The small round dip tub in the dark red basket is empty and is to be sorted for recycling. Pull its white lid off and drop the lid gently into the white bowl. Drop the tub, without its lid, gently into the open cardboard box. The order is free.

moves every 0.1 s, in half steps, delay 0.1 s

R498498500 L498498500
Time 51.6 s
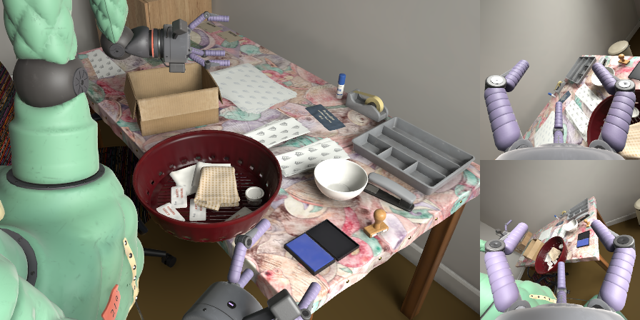C538 R516615344552507585584516448102e449531283 L494609494599507514511530405102e428520467

L500504498502502502500
L502514496504506506495
R498496498 L506530494511512513500
L512548491515520523491
L515562489520526529500
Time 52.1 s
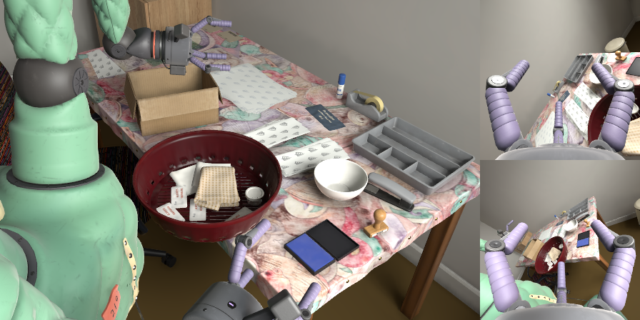C538 R516615344552507585584516448102e449531283 L496614494599513508503535406093e429521469

L517568487522528531497
L517572485522528533500
L517572487524528533497
L515572487524528533500
L515572487522530533497
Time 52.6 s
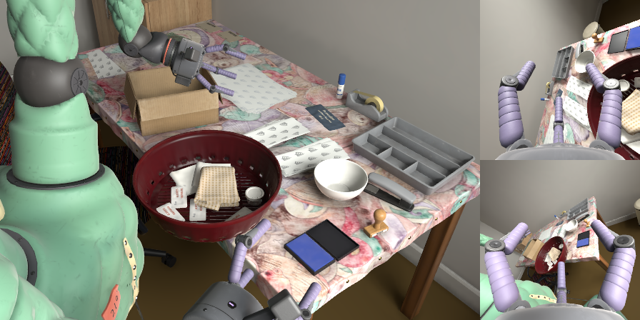C538 R516615344552507585584516448102e449531283 L500628491594534493477546414086e431524472

L515572487522530535500
L515570487522528535496
L513570487524528533500
L513570489524528533497
L513572489524528533500
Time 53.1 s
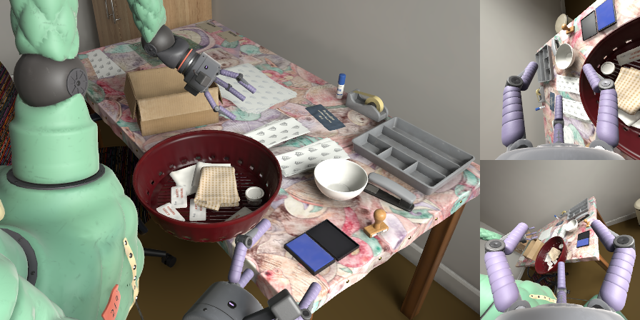C538 R516615344552507585584516448102e449531283 L503644489580557482449550431077e436527476

L514572491524528533496
L512572491524528533500
L512570491522528533500
L511570489522528533500
L510572491524528533497
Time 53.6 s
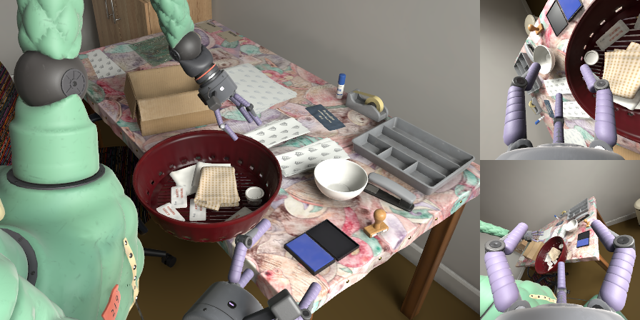C538 R516615344552507585584516448102e449531283 L507662487557579478422543455071e446533480

L510572491524528533500
L508572492524528533500
L508564494522526531500
L506554496519522527500
L504546498517520521500
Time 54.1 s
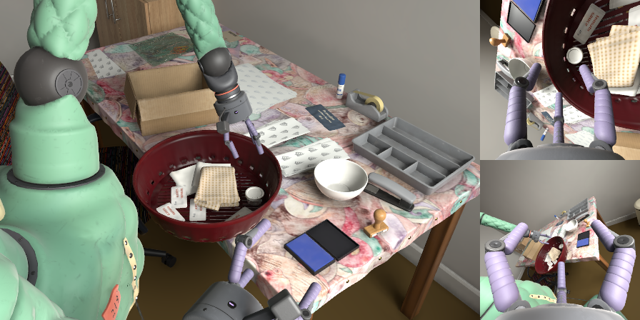C538 R516615344552507585584516448102e449531283 L509676485535592482408530477068e456538483

L502540496515518519497
L502534496511514515500
L502528496509512514500
L500524496509510512500
L500522496509510510500
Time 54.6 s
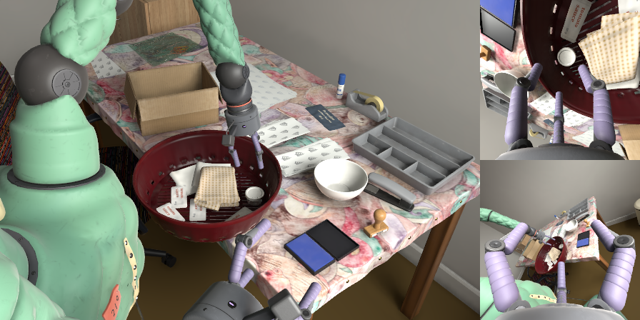C538 R516615344552507585584516448102e449531283 L510685485520597488402519490065e467543486

L500522498509508510500
L500526500509510512500
L500534498511514515500
L502540498515518519500
L502540500515518519500
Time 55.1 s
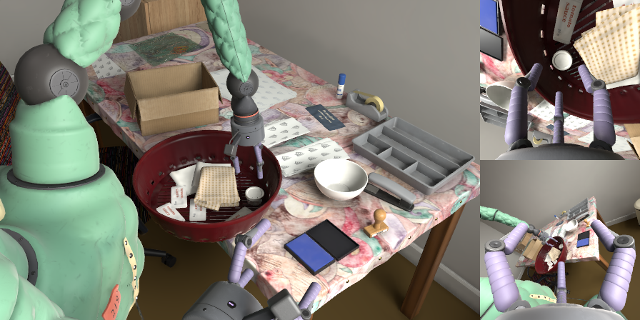C538 R516615344552507585584516448102e449531283 L510692484511599492401511499065e472548486

L502534502515514517500
L500524502511510513500
hold
hold
hold
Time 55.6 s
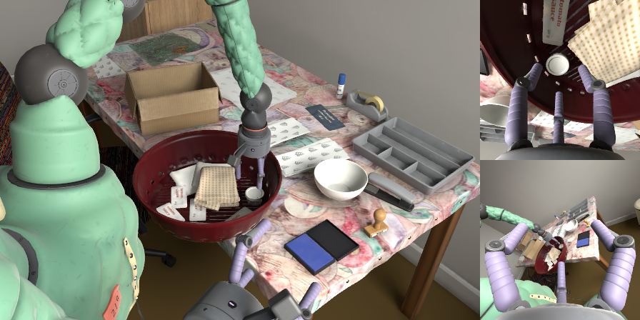C538 R516615344552507585584516448102e449531283 L511698485500600500400500509065e479555484

L498498498
hold
L500500498
L502508498
L504522500
L506548500500498500500
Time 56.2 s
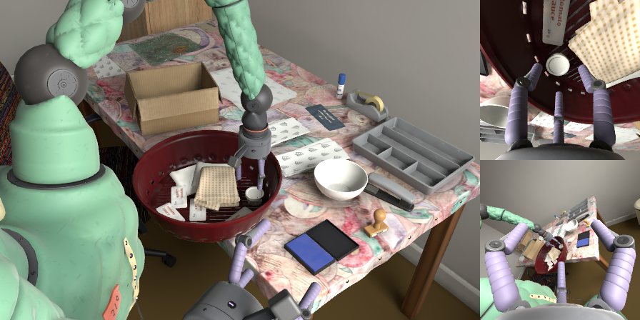C538 R516615344552507585584516448102e449531283 L512699484500600500400500509065e479556484

L508568502
L504572500
L502558502
L498538500502498498500
L498522500
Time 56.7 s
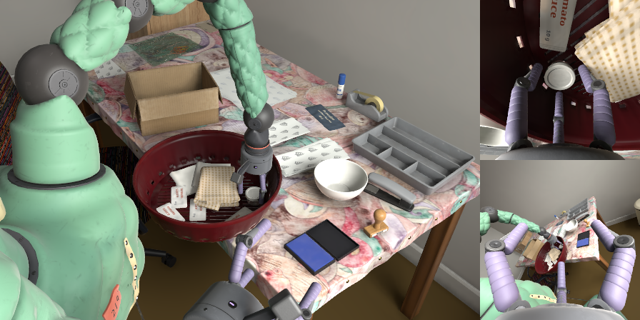C538 R516615344552507585584516448102e449531283 L513713485499600500400499508065e483568485

R496498498
L500502498
L500498498
L500498498500500500460
L498496498500500500460
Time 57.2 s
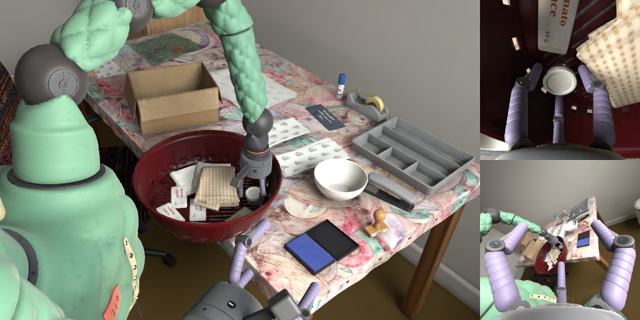C538 R516615344552507585584516448102e449531283 L513715485500600500400500507065e484571485

L498496498500500500460
hold
L498496498500500500460
L498496500500500500460
L498496500500500500490
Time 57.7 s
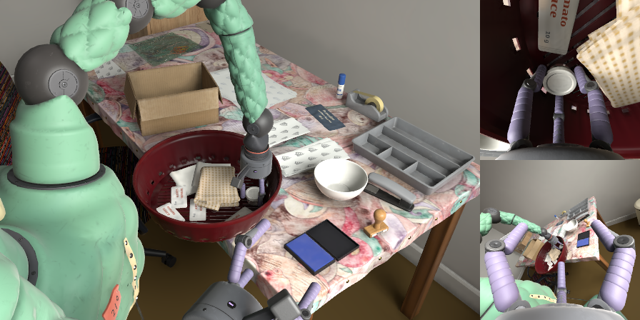C538 R516615344552507585584516448102e449531283 L513715485500600500400500507052e484571485

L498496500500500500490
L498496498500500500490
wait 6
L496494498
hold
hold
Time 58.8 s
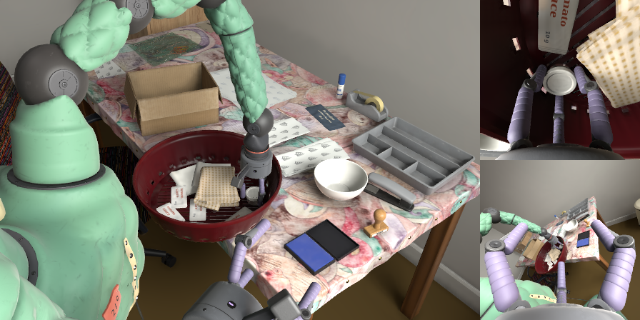C538 R516615344552507585584516448102e449531283 L513715485500600500400500507052e484571485

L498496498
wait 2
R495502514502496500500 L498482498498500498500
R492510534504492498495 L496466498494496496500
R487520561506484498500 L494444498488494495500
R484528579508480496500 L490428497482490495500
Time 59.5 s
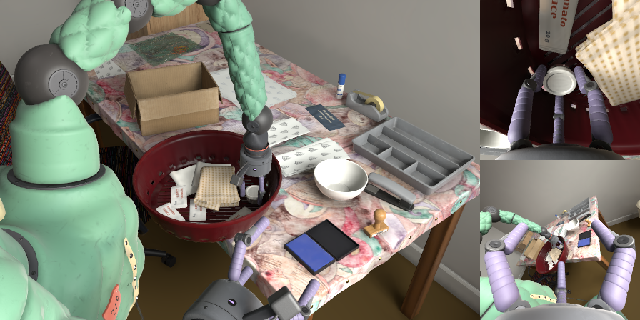C538 R516616347550506586585516450102e450532284 L513712485501600499400501506052e483569486

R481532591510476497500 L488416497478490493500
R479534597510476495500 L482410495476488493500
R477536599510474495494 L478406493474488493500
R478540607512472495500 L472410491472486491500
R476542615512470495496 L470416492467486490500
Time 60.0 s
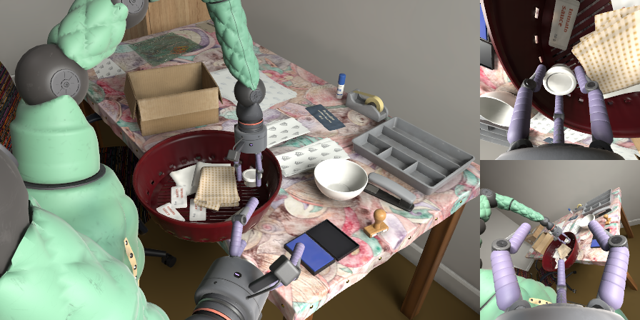C538 R512624368533498594593516468090e469545291 L509694484506598483400506497053e472551488

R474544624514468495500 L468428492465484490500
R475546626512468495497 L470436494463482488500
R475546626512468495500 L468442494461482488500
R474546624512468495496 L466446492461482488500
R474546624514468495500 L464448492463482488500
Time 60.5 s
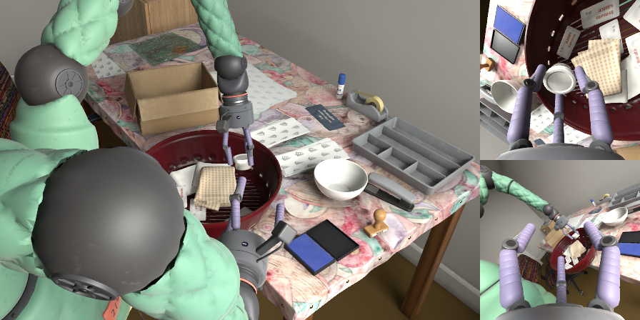C538 R508634395509489599599515493082e486561310 L503680483517590460402511482053e461544491

R474546624514468495497 L462450492463482488500
R475546626514470495500 L460450492463482488500
R475546626512470495497 L458452492463482488500
R475546626512468495500 L458452492463482488500
R474546624512468495497 L458452492463482488500
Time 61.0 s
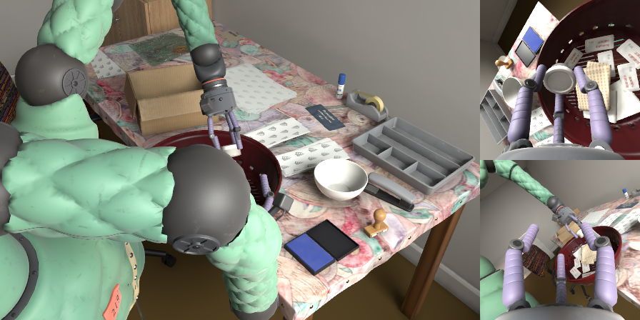C538 R503643420487480597598512515073e494575330 L496671482530577443406512468052e453543494

R474546624514468495500 L458452492463482488500
R474544624514470495496 L460452494463482488500
R470538624514470495500 L458450494463482488500
R462532622512470495497 L458450494463484490500
R450520619512470495500 L458452494463484490500
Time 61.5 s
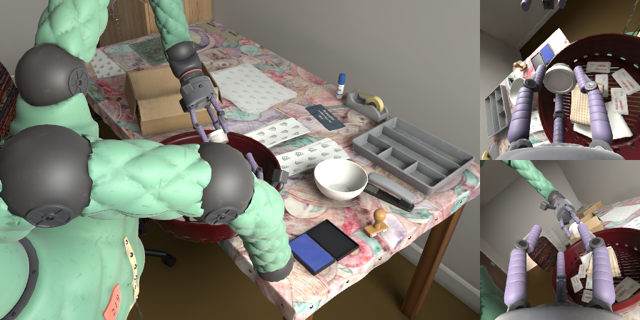C538 R498654447463472589592505540065e494595358 L487661481544556430413509452052e444544498

R442508613512470495500 L460456494465484490500
R445498593510476495500 L468464494472486491500
R455494566508482498500 L476472495480490493500
R474492535
R489492515502496500500
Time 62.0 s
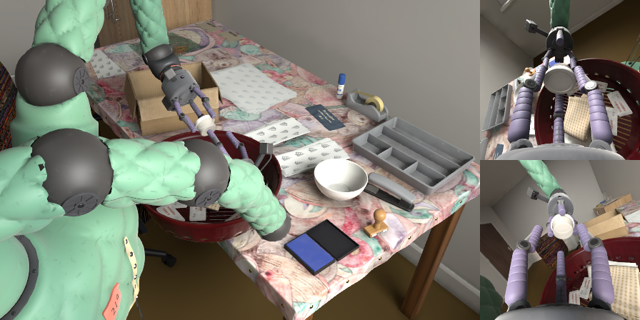C538 R487657469445467576581499558062e486609379 L480653480556536425419503441052e437547501

L496496496
hold
hold
hold
L498496498
hold
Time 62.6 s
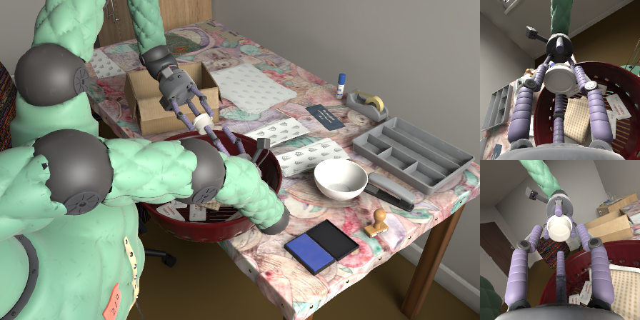C538 R486656471443466575580498560062e485610381 L479652480556535425420502441052e437547502

R496494496
hold
R496494496
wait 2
R494494502
R490492509
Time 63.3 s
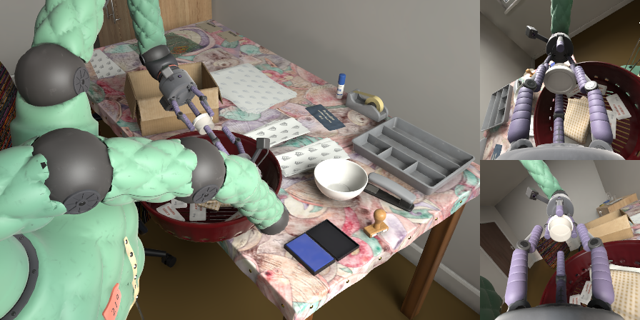C538 R486656471444466575580498560062e485609381 L479652480556535425420502441052e437547502

R483488517
R477486523
R477486523
R481488517
R488492509
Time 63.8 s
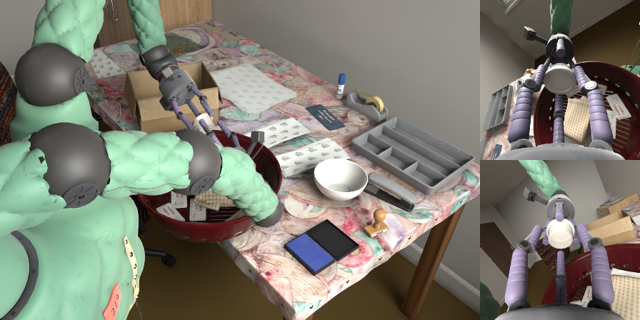C538 R482654476443466575580498560062e483607385 L479652480556535425420502441052e437547502

hold
hold
R498496498500500500460
R498496498500500500460
R498496498500500500460
hold
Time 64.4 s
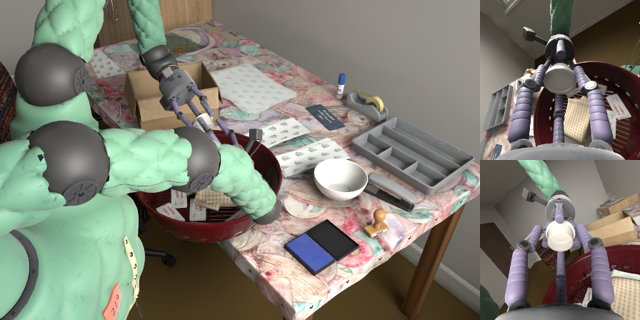C538 R482654476443466575580498560062e482607385 L479652480556535425420502441052e437547502

R498496498500500500460
R498496498500500500460
R498496498500500500490
R498496498500500500490
R498496498500500500490
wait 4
R498496496 L494496502
R500498494 L492494506
R503500490 L487490513500500500500
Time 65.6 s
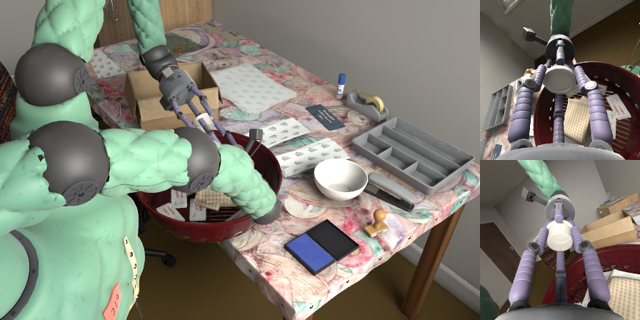C538 R482654476443466575580499560042e482607385 L479652480556534425420502441052e437547502

R509502483 L481486521
R513504477 L477484525
R511506477 L477484525
R507504482 L483488517
hold
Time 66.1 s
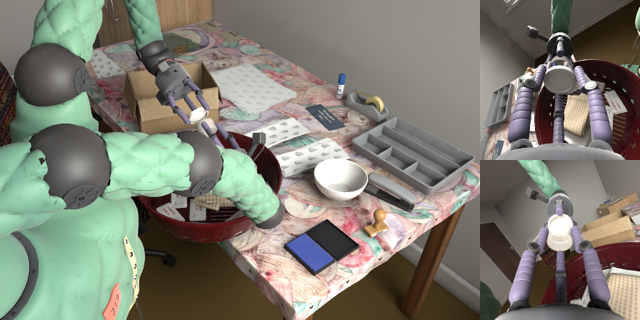C538 R484655473444466575580499560042e484608382 L475650485556534425420502441052e434546502

R500498496
hold
hold
hold
L489490513502498500500
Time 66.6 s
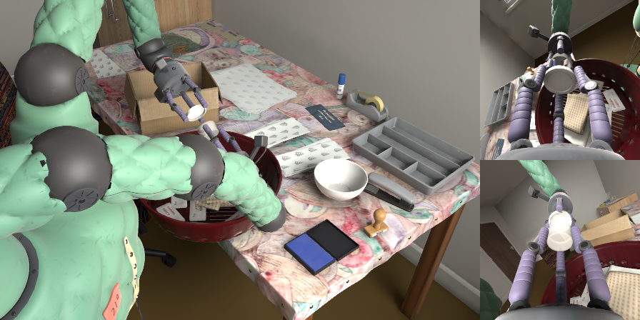C538 R485655472444466575580499560042e484609382 L475650486556534425420502441052e434546502

L487488527506494502500
L520498535512490503500
L564514529516486507500
L605528519519484509500
L623536512520482509500
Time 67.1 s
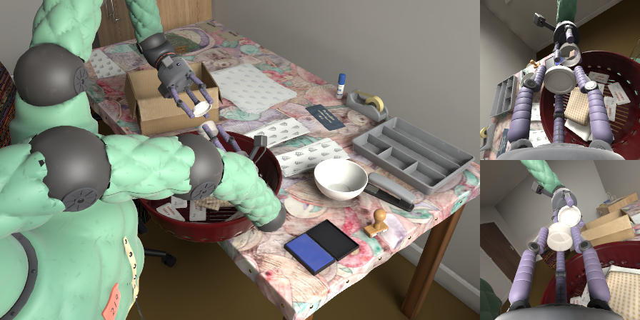C538 R485655473444466575580499560042e484609382 L480651491559541431423504436052e434545501

L630540505522480509500
L630540503522480509500
L630540503522480509500
L630540503522480507500
L630542503522478507500
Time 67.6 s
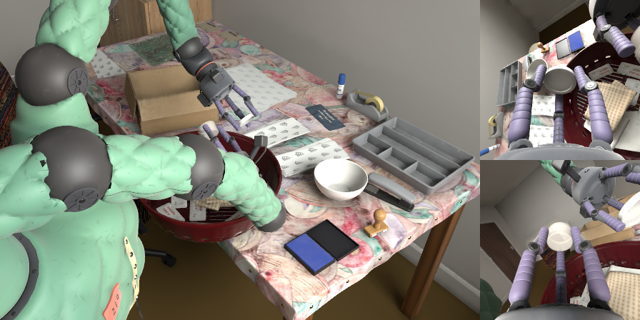C538 R485655473444466575580499560042e484609382 L511661493565556448432510427052e450546497

L630542503522478509500
L628542505524480509500
L626544503524480509500
L624552503522480509500
L622558506522480509500
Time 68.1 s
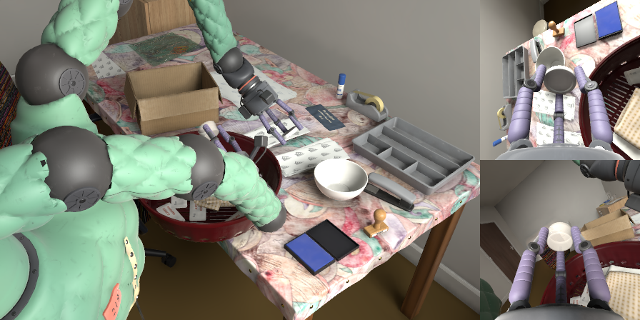C538 R485655472444466575580499560042e484609382 L539671494567567467442519420052e465552493

L618566506522480509500
L615570508522480507500
L608576506522480507500
L600578507522480507500
L578566506518484507500e565574477
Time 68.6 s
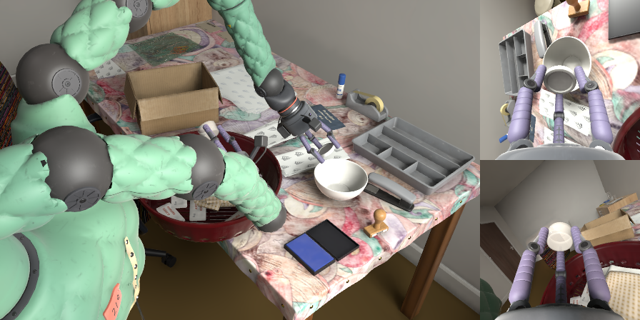C538 R485656473444466575580499560042e484608382 L564687496566574487452528417052e482566488

L554550505514488505500e547554483
L528526503
hold
L502500498502498500500
hold
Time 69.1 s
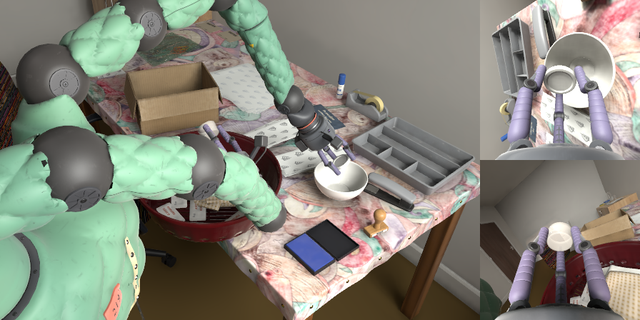C538 R485656473444466575580499560042e484608382 L572694497564576495456532416052e487573486

hold
hold
L500508496
L504522496
L514546493
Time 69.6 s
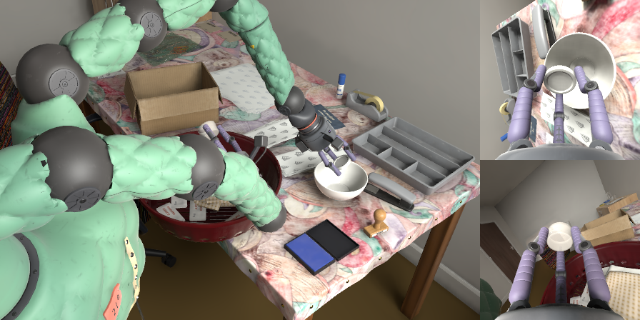C538 R485655472444466575580499560042e484608382 L572696497564576495456532416052e488574485

L522566493502500500500
L522570493
L518564493
L510542495
L504526496500500500514
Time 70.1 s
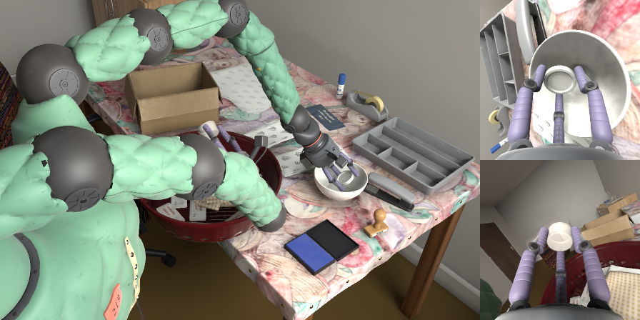C538 R485656473444466575580499560042e484608382 L576709496564577496456532416052e492586484

hold
hold
hold
hold
hold
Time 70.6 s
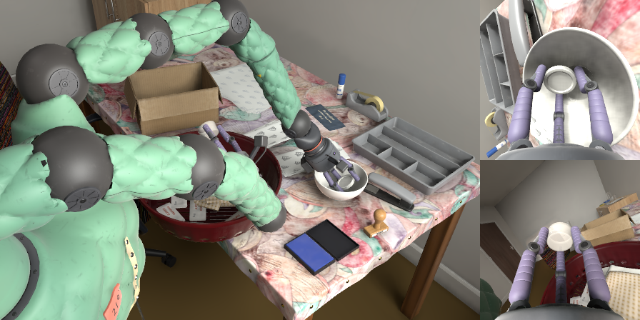C538 R485656473444466575580499560042e484608382 L577711496564577495456532416052e492590484

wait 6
L496496496
hold
hold
L488478495
L480456495498502498500
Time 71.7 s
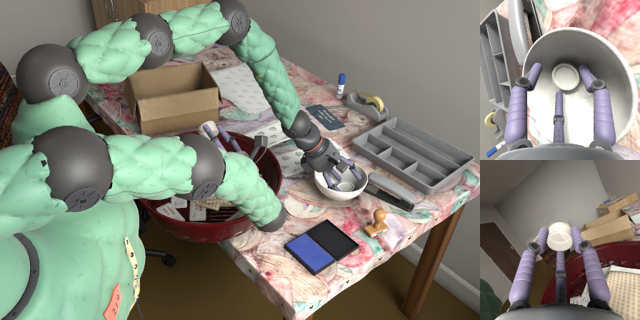C538 R485656473444466575580499560042e484608382 L577711496564577495456532416066e492590484

L462422496496504498500
L444398497494506496500
L422392496490510495500
L402398493484514493500
L385414490480516493500
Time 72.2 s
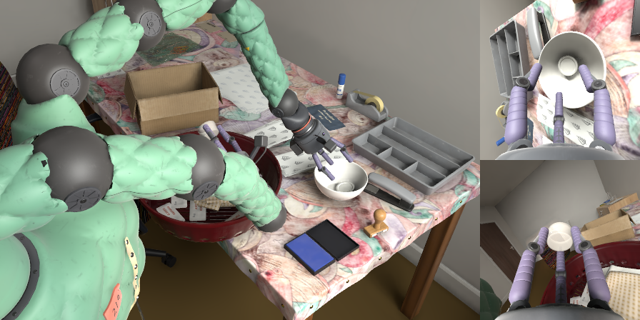C538 R485655472443466575580499560042e484609382 L565692496566574488453529417066e484570489

L375424489478518493500
L369434487478520493500
L367436487478520491497
L367438487478520491500
L367438487478520491500
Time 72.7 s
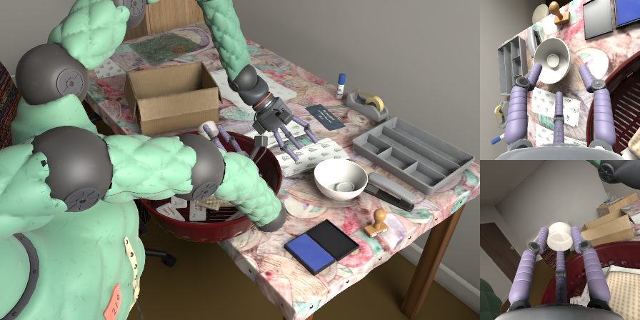C538 R485656473444466575580499560042e484609382 L538678494568567469443520420064e467556495

L365438487478520491500
L365438487478520491500
L365438489476520493500
L367436489476520493500
L365436491478520491500
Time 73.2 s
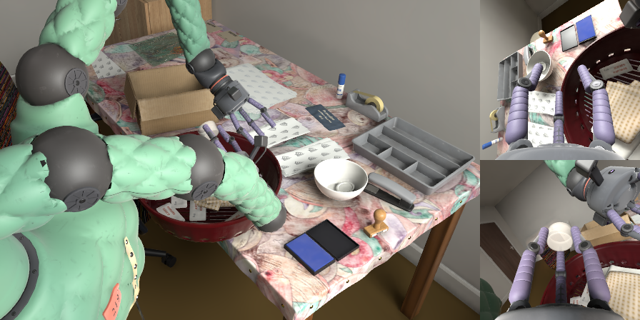C538 R485655472444466575580499560042e484609382 L513667493566557452435512425063e453550499

L365436489478520491500
L365438489478520491500
L369440487478522491497
L382448470478522491500
L403458451478520493497
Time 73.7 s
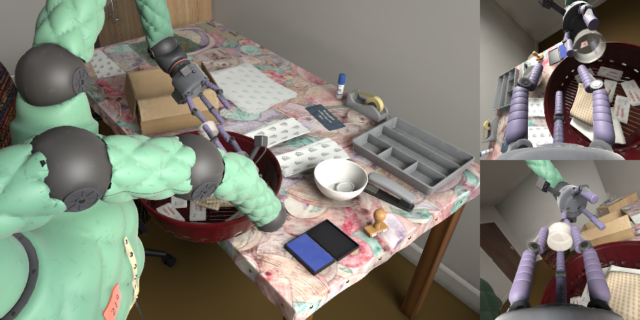C538 R485655472444466575580499560042e484609382 L485654491562544435426506433063e439545500

L445478441482516495500
L483496445486512495500
L504504464
hold
L500498494
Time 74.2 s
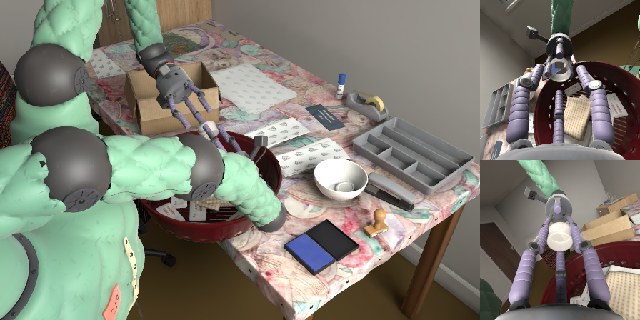C538 R485656473444466575580499560042e484609382 L478651481557534425420502440060e436546501

hold
hold
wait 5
L500498498
L500498500
hold
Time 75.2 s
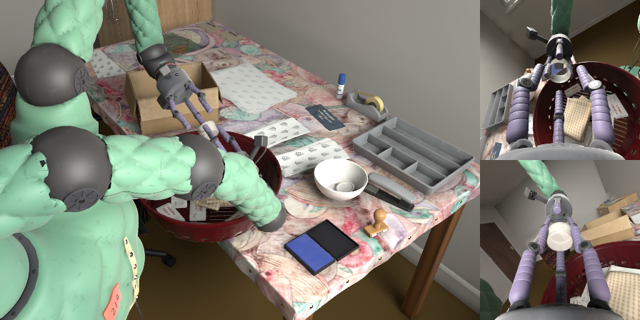C538 R485656472444466575580499560042e484609382 L478652481557534425420502440060e436547502

hold
hold
L500498494
L505500488
L513504479
L517508473
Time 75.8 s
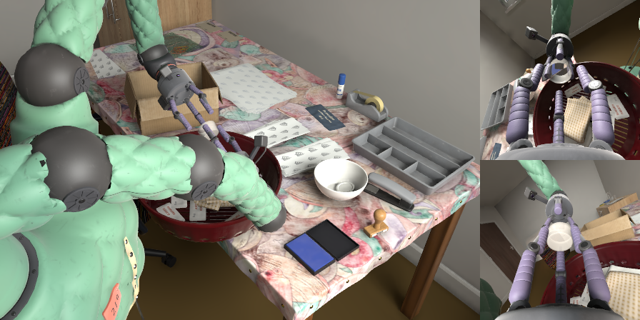C538 R485655473444466575580499560042e484609382 L479652480557534425420502440060e437547502

L517506475
L513504479
hold
hold
hold
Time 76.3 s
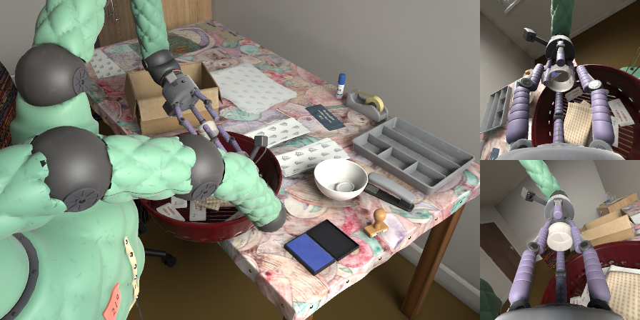C538 R485655473444466575580499560042e484609382 L482654476557534425420502440060e438547501

L498498498500500500460
L498498498500500500460
L498498498500500500460
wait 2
L498496498500500500460
L498496496500502500490
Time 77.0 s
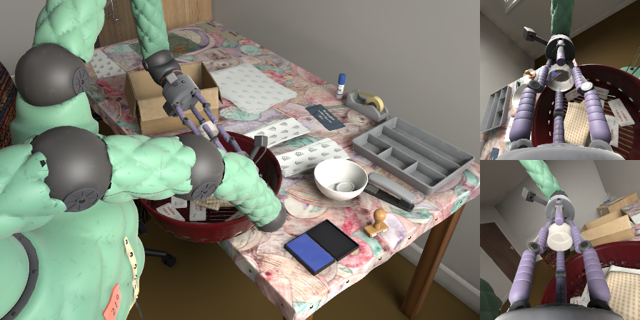C538 R485655472444466575580499560042e484609382 L482654476557534425420501440043e439548502

L498496496500502500490
L498496496500500500490
hold
hold
hold
